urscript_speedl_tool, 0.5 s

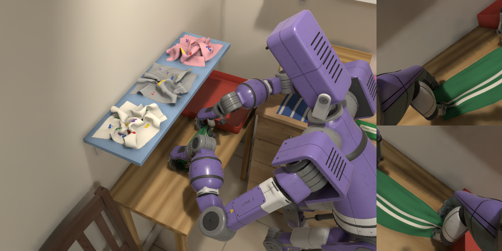R 28 1151 1035, -1 100 0, -89 -1 46, 21, tips 16 33 122, 21 68 124, 4 71 124, -13 69 122. L -70 1153 849, 0 100 0, 89 0 -46, 22, tips 16 -32 122, 21 -67 125, 4 -71 124, -13 -69 122. Base. Camera 1168, -3 73 68, 100 4 0

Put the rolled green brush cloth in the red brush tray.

speedl(in_tool([0.002, -0.002, 0.002, 0.00, 0.00, 0.00]), a=5) # right
rq_move(242) # right
set_thumb([0.000, 0.022, -0.005]) # right
set_index([0.000, -0.017, -0.002]) # right
set_middle([0.000, -0.012, 0.000]) # right
set_ring([0.000, -0.012, 0.000]) # right
speedl(in_tool([0.000, 0.000, 0.000, 0.00, 0.00, 0.00]), a=5) # left
rq_move(236) # left
set_thumb([0.001, -0.023, -0.005]) # left
set_index([0.000, 0.014, -0.002]) # left
set_middle([0.000, 0.011, 0.000]) # left
set_ring([0.000, 0.005, 0.000]) # left
set_base([0.000, 0.000, 0.000])
